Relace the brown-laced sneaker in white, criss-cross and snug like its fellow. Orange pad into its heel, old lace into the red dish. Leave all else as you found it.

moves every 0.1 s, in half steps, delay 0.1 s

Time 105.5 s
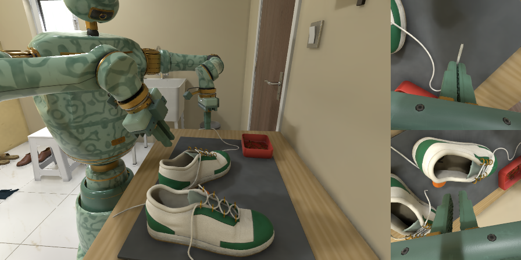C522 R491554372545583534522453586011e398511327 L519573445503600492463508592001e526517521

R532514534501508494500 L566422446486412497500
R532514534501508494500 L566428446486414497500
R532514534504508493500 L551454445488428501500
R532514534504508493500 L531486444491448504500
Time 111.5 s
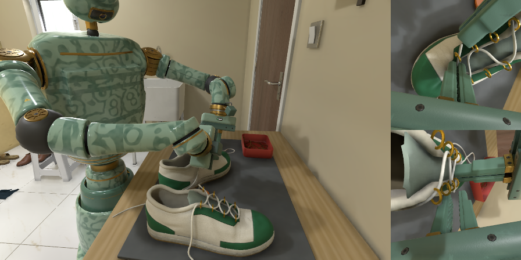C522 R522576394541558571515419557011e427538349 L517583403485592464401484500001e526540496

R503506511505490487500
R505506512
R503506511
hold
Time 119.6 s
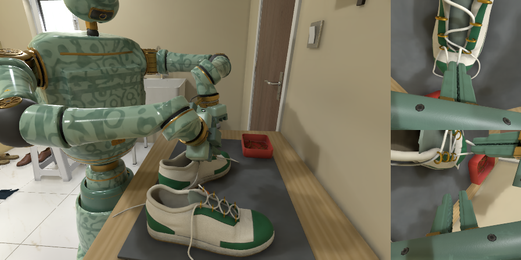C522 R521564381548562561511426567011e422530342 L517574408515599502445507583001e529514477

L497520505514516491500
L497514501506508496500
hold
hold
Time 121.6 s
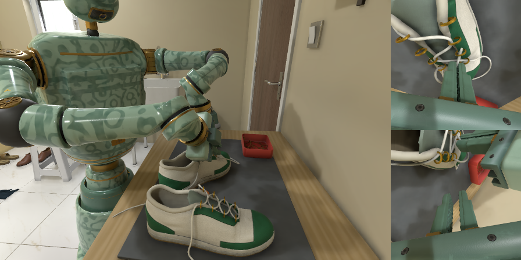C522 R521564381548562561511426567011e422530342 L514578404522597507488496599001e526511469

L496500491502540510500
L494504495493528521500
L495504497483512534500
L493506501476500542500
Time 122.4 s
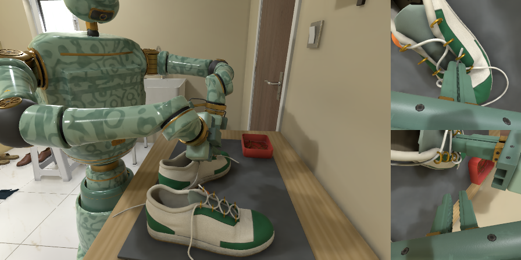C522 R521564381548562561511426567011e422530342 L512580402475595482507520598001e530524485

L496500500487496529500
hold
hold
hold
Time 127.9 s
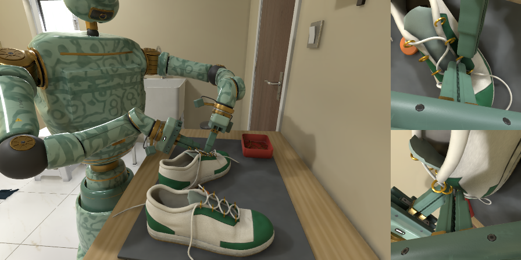C522 R508575406591542503458589518002e414551346 L511580402464590477502526597001e529527488

L503498499500500500500
L508492497
L513482496
L513472502
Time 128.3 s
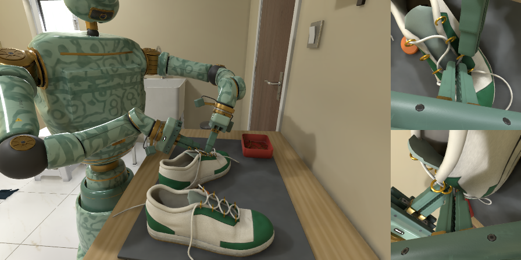C522 R508576406591542503458589518002e414551346 L512579401464590476502526597005e529526487

R492496503 L507466508503504499504
R479494505 L493464510505508498500
R467488508494498504500e497494492 L472466510511514497500
R458484512484494510500e507480490 L451474513516522495500
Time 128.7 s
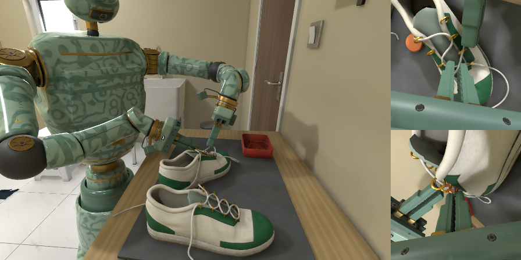C522 R505575406591542503458589517002e413551345 L513573403464591480506523597007e530521486

R454480515475492514500e516474495 L437488513520526492506
R451478517471492517500e520476501 L435504514520526492500
R459482515477494513500e519482503 L449510512516520495500
L477506506
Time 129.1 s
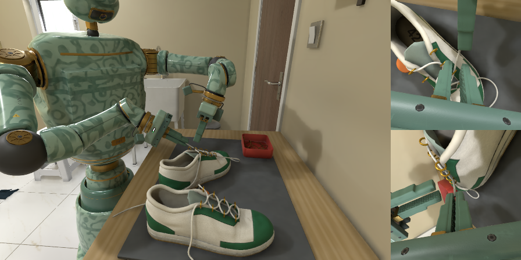C522 R496571409586551499449586500002e417546344 L501571405467594498524510597013e529517478

L495502502502504501500
hold
hold
L496508498504508513500
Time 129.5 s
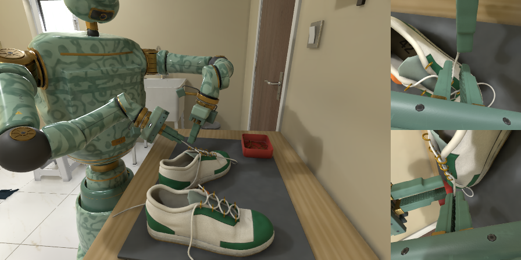C522 R495570409585552498448585498002e417546344 L499572406467594501527508596013e529517477

L495518497508514524500
L492522498507514522500
L490520502505508512500
L492512503
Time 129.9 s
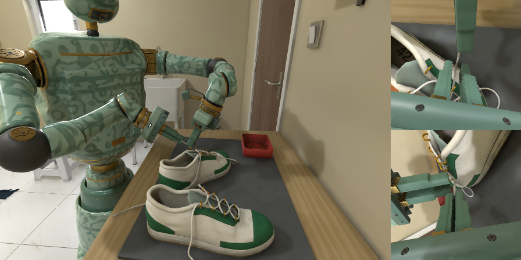C522 R495571409585552498448585498002e417546344 L498575405456589509533507594013e527520473

hold
hold
L498500499500500500487
hold
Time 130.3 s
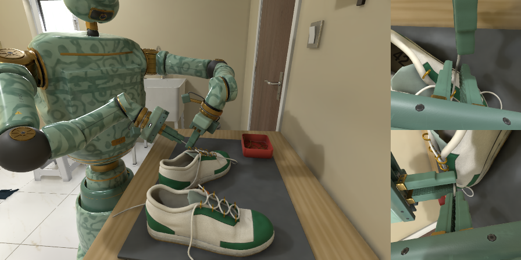C522 R495570410585552498448585498002e417546344 L497577406455589510534507594013e527521473

hold
hold
L499498502
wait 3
R499498502500500500510
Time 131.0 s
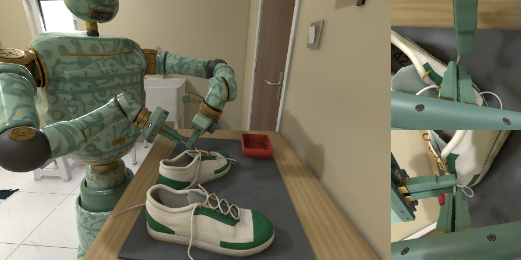C522 R495570409585552498448585498002e417546344 L497577406455589510534507594001e527521473

R499498502500500500508
hold
hold
R490494502
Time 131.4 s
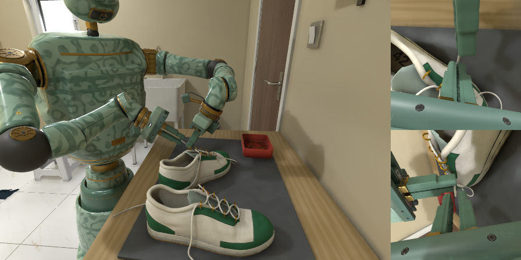C522 R495570410585552498448585498010e417546344 L497576406455589510534507594001e527521473

R476484503
R471482503
R483488502
hold
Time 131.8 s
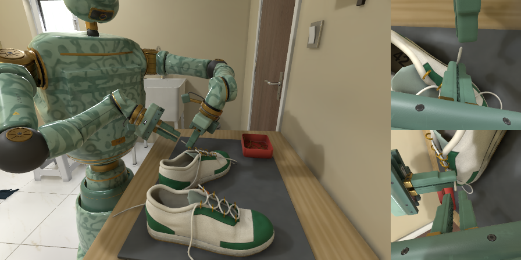C522 R490568410585552499448585498010e416546344 L497576406455589510534507594001e527521473

hold
hold
hold
hold
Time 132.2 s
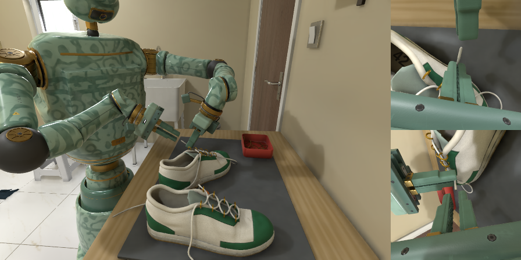C522 R490568410585552498448585498010e416546344 L497576406455589510534507594001e527521473

hold
hold
hold
hold
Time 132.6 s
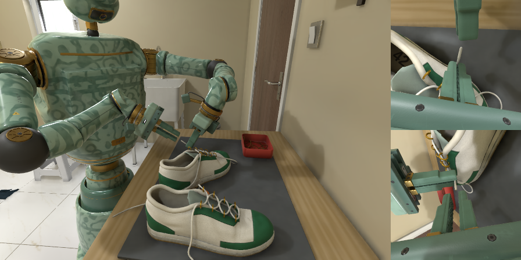C522 R490568410585552498448585498010e416546344 L497577406455589510534507594001e527521473

hold
hold
hold
hold
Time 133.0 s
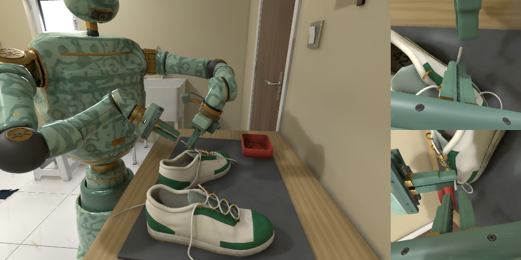C522 R490568410585552498448585498010e416546344 L497577406455589510534507594001e527521473

hold
hold
R502496492520506501500 L496484498504482493500
R506492483541514503500 L494470499506464485500
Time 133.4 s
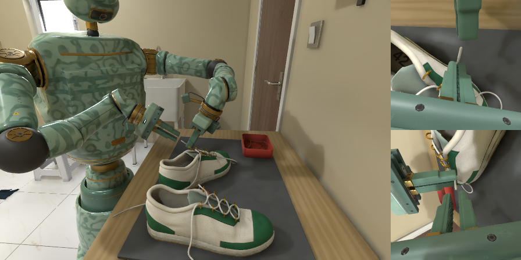C522 R490568410585552499448585499010e416546344 L497576406455589510533506594001e527521473

R507488477554518508500 L495464497508456480500
R508486475559520508500 L499466497510456480500
R509488473560522511500 L514470494510456480500
R510488471561522513500 L527474491509456482500
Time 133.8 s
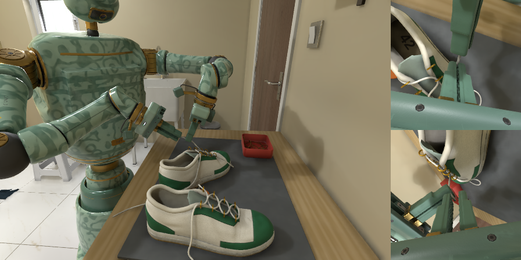C522 R493565404582556510446572543010e407547339 L498569404468595502499497600001e528516476

R512486472564524515500 L537478490509456482500
R512486472563524517500 L542482488510456480500
R511486470564526520500 L541488490510456480500
R511486470564526524500 L536498491510456480500e497494489
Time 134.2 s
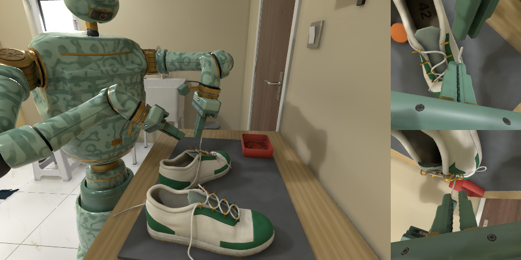C522 R495562399578558521449542575010e402547337 L505565402479598500470493595001e528512475

R511486470565526527500 L532508494510456480500
R512486468563528530500 L530518495508456480500
R512486468564530533500 L529522497508454480500
R514486469560530536500 L525522499508456480500
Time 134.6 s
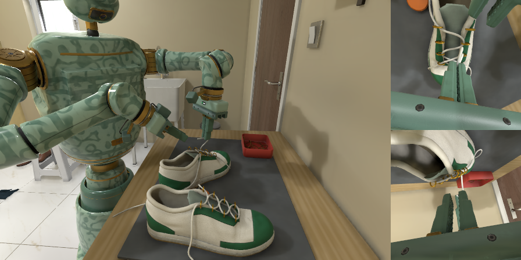C522 R498560392572561535462492592010e399545335 L512568401493600502441494580001e527511472

R514486469561530538500 L522522500509458482500
R512486468561530543500 L519522498508462484500
R512488468559530546500 L510524498506470488500
R511486470553530545500 L501522498505480489500
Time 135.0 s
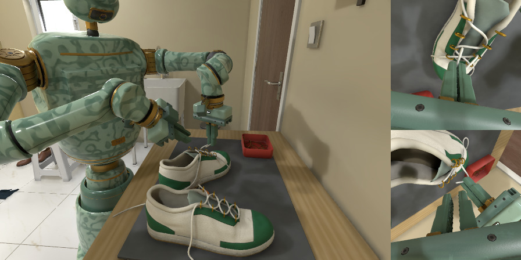C522 R501557384561562550496440580010e401540333 L517573400505600508418499558001e526512468

R507490481535520529500 L498514499503490495500
L497504501499496497500
L497500501
hold
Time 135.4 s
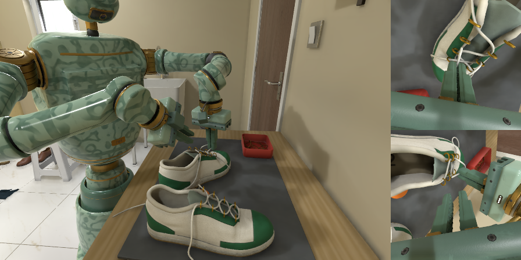C522 R502555381557562554512429569010e402538333 L516575400508599510415501553001e526513467

hold
hold
hold
R492504498504504500500 L496500498506500492500
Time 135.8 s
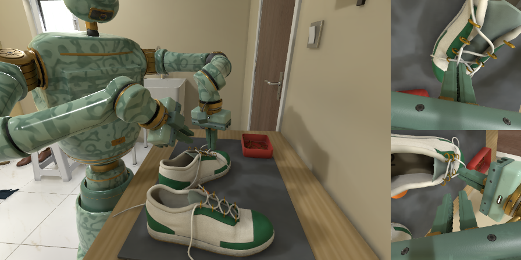C522 R502556381557562554511429569010e402538333 L516575400508599509416501554001e526513467

R488508496509510500500 L492500494513500484500
R488512494509512500500 L489500490512500486500
R493512496508510502500 L491498491507498495500
R498510499508506502500 L490498497505478498500
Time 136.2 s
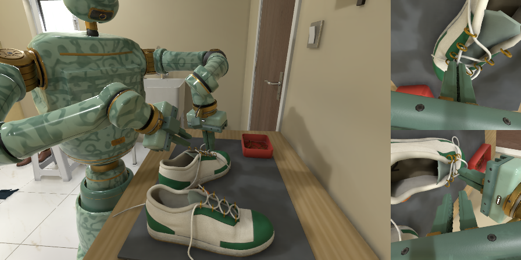C522 R500558380560559553516425565010e399540332 L515575399515597516416504554001e523511461

R503510499505504503500 L485498499508458497500
R504512500504502502500 L481498497508448497500
R508512502503500504500 L481498497504448497500
R512512506503496504500 L487502498489454503500
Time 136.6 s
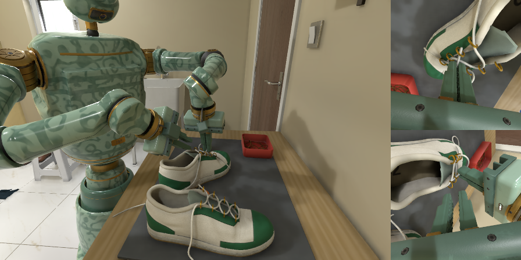C522 R501561380560558555519423561010e399542333 L512575398510596525403505523001e520512456

R516510508500494504500 L490506497472462510500e525546547
R520512508500494504500 L494508499460470516500e532562573
R522512509499492506500 L495508497454478519500
R524512510499490506500 L496506494453488521500
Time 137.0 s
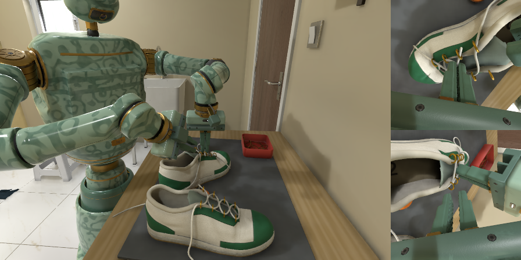C522 R505563381556560557519423561010e403542335 L510576397499600505400498501001e524519464

R526514511497488505500 L498506495451494522500
R531512514497486505500 L499506493449496521500
R531510514496486507500 L498504495452496518500
R520506508497490505500 L497502496469496511500
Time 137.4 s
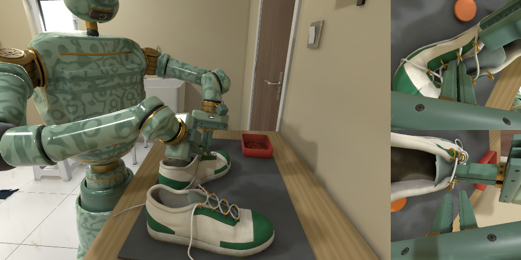C522 R512566384547564561516425565010e414541340 L509578395482593466402481500001e527536486

hold
L496498498497500501500
L498498499
R499500502
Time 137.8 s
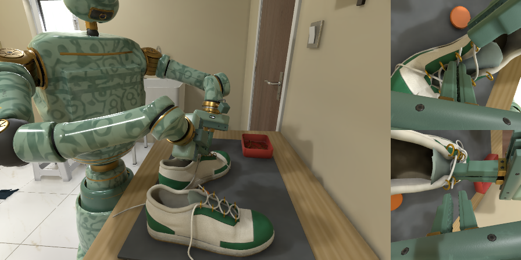C522 R513566385545564562516426565010e416540341 L509578395481590461402479500001e526539489

hold
hold
hold
hold
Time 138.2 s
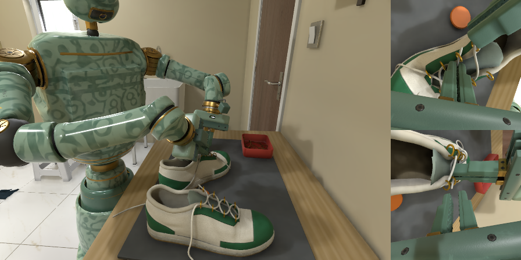C522 R513567385545564562516426565010e416540341 L509578395481590461402479500001e526538489

hold
R500498500501498498500
R504500502503488490500
R504504505507478481500
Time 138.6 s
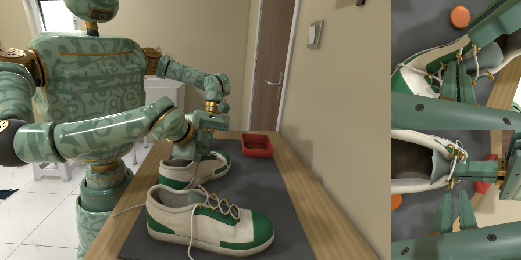C522 R513567385545563564512425565010e416541342 L509578395481590461402479500001e526538489

R506508505509472478500
R505510507509470478500
R503510511509468478500
R501512512509472478500
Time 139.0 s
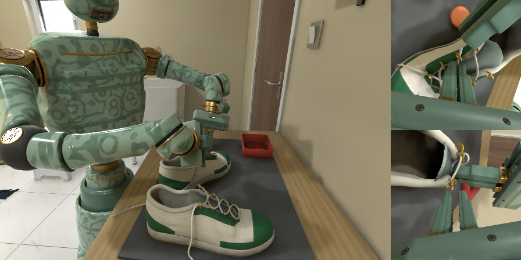C522 R514569386539552576486421560010e420546347 L509578395481590461402479500001e526538489

R498510508507482486500
hold
hold
hold
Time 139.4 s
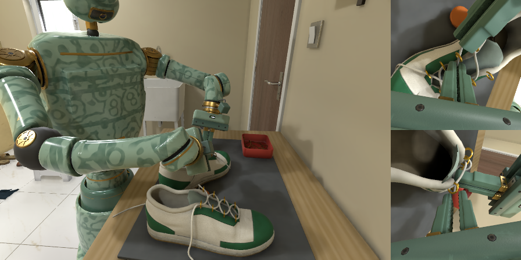C522 R514570387536547581477420556010e422548350 L509578395481590461402479500001e526538489

hold
R500498500
hold
R502502505499502502500
R505506512498504504500
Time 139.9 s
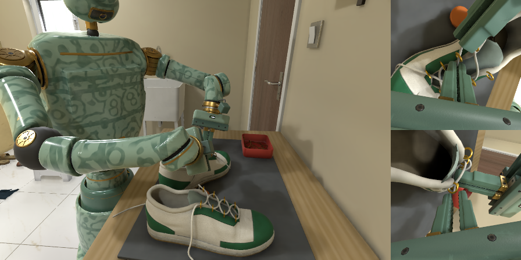C522 R514570387536547581477421556010e422548350 L509578395481590461402479500001e526538489

R504508513
R503506511
R502502505
hold
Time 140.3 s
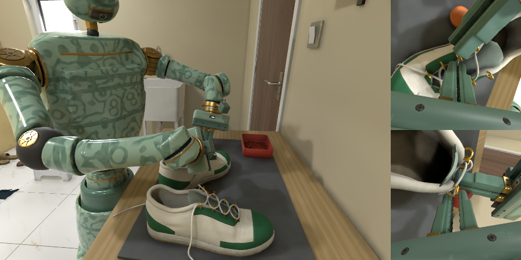C522 R515572389536548580479421557010e423548351 L509578395481590461402479500001e526538489

hold
R500498500500502500490
hold
R497500501500500500500
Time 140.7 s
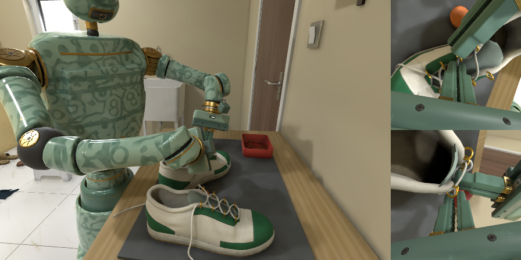C522 R515572389537548580480421557002e422548350 L509578395481590461402479500001e526538489

hold
hold
hold
R500500500 L499500502500500500510
L499500502500500500506
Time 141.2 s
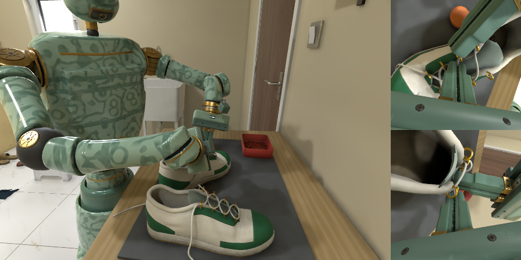C522 R515572389537548580480420557002e422548351 L509578395481590461402479500001e526539489

L497498505
L492494512
L494486515
L502476517
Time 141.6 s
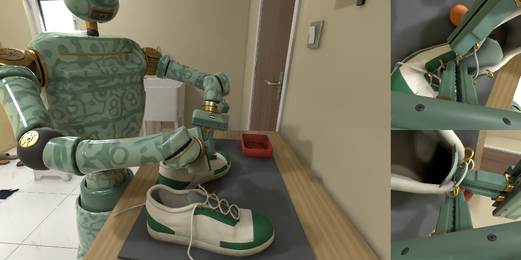C522 R515572389537548580480420557002e422548351 L508577397481590461402479500005e527538490

R498496495 L510466516503496499504
R497490485 L515460519504490500500
R496490482 L520466526509480500500
L524482537518466500500
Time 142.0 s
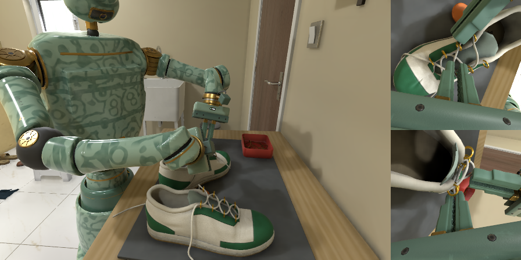C522 R515571387537548580480421557002e422547350 L511570400483591462402479495007e528534493

R500496500 L527502548525454499504
L527520557531444500500
L529530562533438501500
L527534561533436501500
